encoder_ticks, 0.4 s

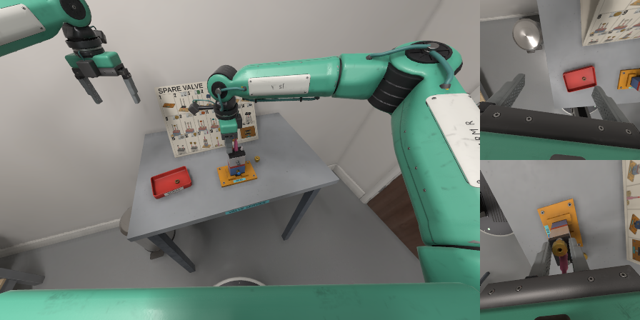R joints 109 13 -102 92 -72 82 -24, 557 34 163, 0 0 -100, 98 18 0, 29. L joints 124 50 -109 83 110 -100 31, 625 378 301, 0 0 -100, 0 -100 0, 110. Torso joints 588. Camera 137 1 530, 69 -1 -72, -1 -100 0
3283,2193,887,3096,1225,2978,1773,29,3455,2621,807,2992,3297,911,2399,110,588

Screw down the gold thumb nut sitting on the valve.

3245,2205,937,3104,1187,3020,1246,29,3455,2621,807,2991,3298,911,2398,110,588
